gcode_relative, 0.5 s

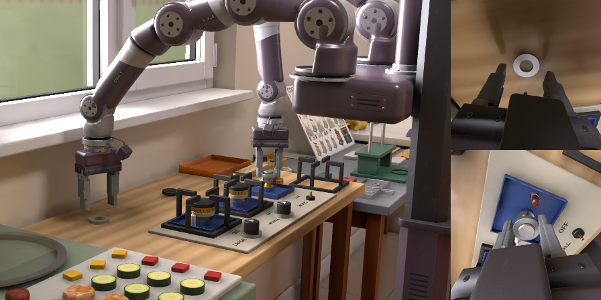R 334 -178 63, 0 0 -100, -85 -53 0, 40. L 560 263 47, -1 0 -100, -37 -93 0, 62. Base. Camera -432 1540 514, 45 -87 -21, -88 -47 3

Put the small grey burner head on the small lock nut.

T1 G91 G1 X0.0 Y0.1 Z-16.9 A0.0 B0.1 C0.5 S0.9
